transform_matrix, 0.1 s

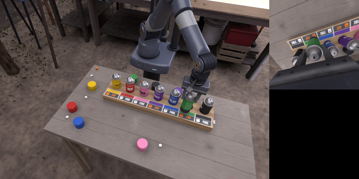R 435 336 168, 0 -1 -100, 1 -100 1, 51. Base. Camera 1019 262 820, -62 -23 -75, -37 93 2
matrix: 1.000 0.005 0.004 0.435 0.005 -1.000 -0.006 0.336 0.004 0.006 -1.000 0.168; gripper: 0.051
base: 0.000 0.000 0.000

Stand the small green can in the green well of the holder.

matrix: 1.000 0.006 -0.001 0.396 0.006 -1.000 -0.005 0.347 -0.001 0.005 -1.000 0.167; gripper: 0.042
